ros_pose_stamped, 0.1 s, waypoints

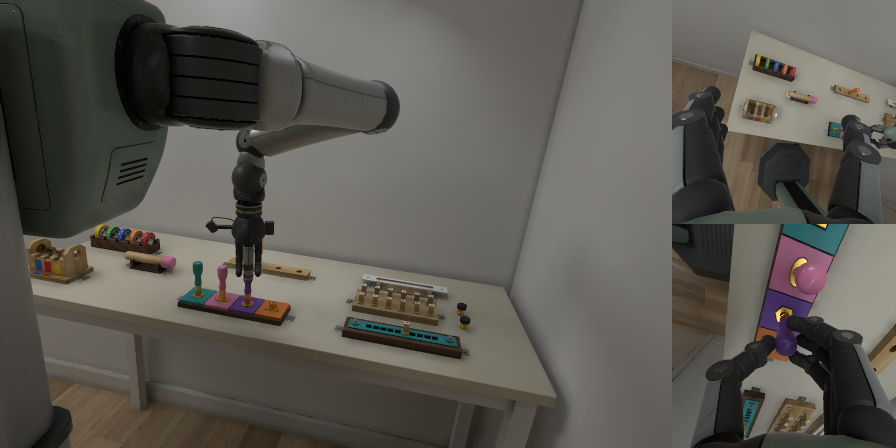R 422 -173 105, 1 -1 -100, 96 29 0, 21, tips 0 -18 145, 23 12 145, 0 21 147, -23 12 146. L 432 383 439, 62 -18 -77, 2 -97 25, 126, tips 0 76 145, 23 -74 147, 0 -74 147, -23 -74 147. Base. Camera -411 -427 520, 95 6 -30, 9 -99 9
right_pose: {position: {x: 0.4225, y: -0.1731, z: 0.1055}, orientation: {x: 0.597, y: 0.802, z: -0.001, w: 0.005}}
right_gripper: {position: 0.0214}
right_thumb: {thumb_x: 0.0000, thumb_y: -0.0178, thumb_z: 0.1451}
right_index: {index_x: 0.0230, index_y: 0.0115, index_z: 0.1448}
right_middle: {middle_x: 0.0000, middle_y: 0.0213, middle_z: 0.1475}
right_ring: {ring_x: -0.0230, ring_y: 0.0120, ring_z: 0.1456}
left_pose: {position: {x: 0.4319, y: 0.3833, z: 0.4391}, orientation: {x: 0.939, y: 0.050, z: 0.322, w: 0.114}}
left_gripper: {position: 0.1261}
left_thumb: {thumb_x: 0.0000, thumb_y: 0.0758, thumb_z: 0.1449}
left_index: {index_x: 0.0230, index_y: -0.0741, index_z: 0.1465}
left_middle: {middle_x: 0.0000, middle_y: -0.0741, middle_z: 0.1465}
left_ring: {ring_x: -0.0230, ring_y: -0.0741, ring_z: 0.1465}
base: {forward: 0.0000, left: 0.0000, turn_left: 0.000}

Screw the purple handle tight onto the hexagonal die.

right_pose: {position: {x: 0.4230, y: -0.1733, z: 0.1065}, orientation: {x: 0.322, y: 0.947, z: 0.000, w: 0.004}}
right_gripper: {position: 0.0331}
right_thumb: {thumb_x: 0.0000, thumb_y: -0.0250, thumb_z: 0.1451}
right_index: {index_x: 0.0230, index_y: 0.0202, index_z: 0.1458}
right_middle: {middle_x: 0.0000, middle_y: 0.0267, middle_z: 0.1470}
right_ring: {ring_x: -0.0230, ring_y: 0.0212, ring_z: 0.1466}
left_pose: {position: {x: 0.4319, y: 0.3831, z: 0.4393}, orientation: {x: 0.939, y: 0.050, z: 0.322, w: 0.114}}
base: {forward: 0.0001, left: 0.0001, turn_left: 0.001}
